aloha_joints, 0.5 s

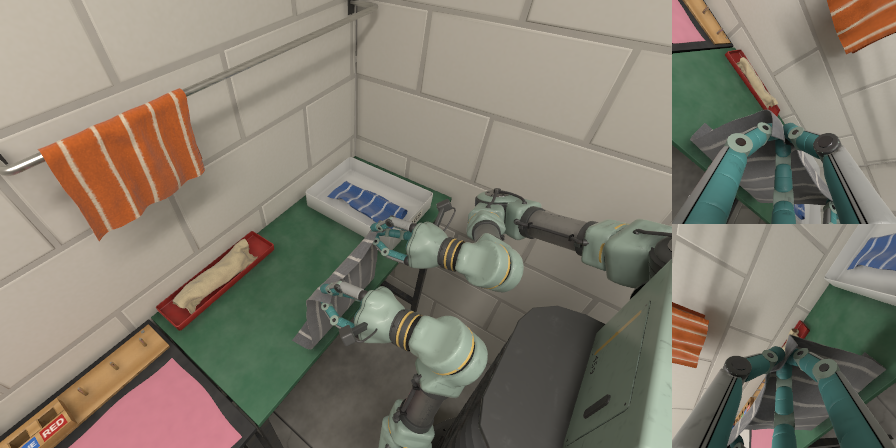R joints 62 26 -71 142 57 -150 -47, 519 -100 1065, 97 -1 -25, -25 0 -97, 0, tips 0 -8 148, 5 5 149, -6 4 148. L joints 33 2 -39 142 25 -133 -106, 509 80 1063, 97 -1 -26, 26 0 97, 1, tips 0 6 148, 7 -6 148, -8 -6 148. Torso joints 350. Base. Camera 260 355 1625, 44 -54 -72, -79 -61 -3
[0.576, 0.041, -0.685, 2.487, 0.429, -2.317, -1.843, 0.00, 0.000, 0.006, 0.148, 0.007, -0.006, 0.148, -0.008, -0.006, 0.148, 1.088, 0.456, -1.245, 2.482, 0.993, -2.623, -0.818, 0.00, 0.000, -0.008, 0.148, 0.005, 0.005, 0.149, -0.006, 0.004, 0.148, 0.350, 0.000, 0.000, 0.000]

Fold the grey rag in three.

[0.540, 0.160, -0.764, 2.459, 0.354, -2.180, -1.778, 0.14, 0.000, -0.016, 0.136, -0.017, 0.010, 0.130, 0.016, 0.010, 0.131, 1.060, 0.466, -1.350, 2.469, 0.880, -2.572, -0.787, 0.15, 0.000, 0.013, 0.135, -0.020, -0.012, 0.129, 0.018, -0.011, 0.130, 0.349, 0.000, 0.000, 0.000]
